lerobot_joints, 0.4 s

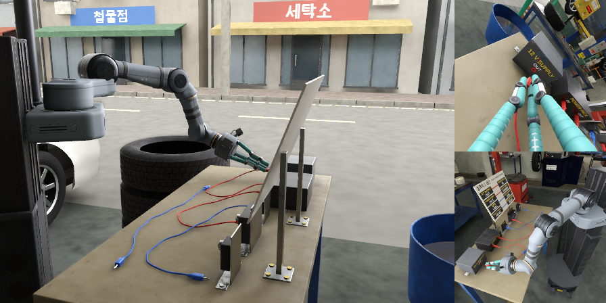R joints -56 33 91 69 85 -66 87, 739 129 50, 75 -52 -41, 34 -23 91, 14. Torso joints 860. Base. Camera 154 -1252 461, 29 93 -23, 95 -30 1
{"j1.pos": -55.8, "j2.pos": 33.3, "j3.pos": 91.0, "j4.pos": 68.9, "j5.pos": 85.3, "j6.pos": -66.1, "j7.pos": 87.5, "grip.pos": 11, "t1.pos": 859.6, "forward.pos": 0.0, "left.pos": 0.0, "turn_left.pos": 0.0}

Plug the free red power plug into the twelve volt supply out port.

{"j1.pos": -54.4, "j2.pos": 32.4, "j3.pos": 92.0, "j4.pos": 66.7, "j5.pos": 85.0, "j6.pos": -65.2, "j7.pos": 86.2, "grip.pos": 0, "t1.pos": 859.7, "forward.pos": 0.0, "left.pos": 0.0, "turn_left.pos": 0.0}
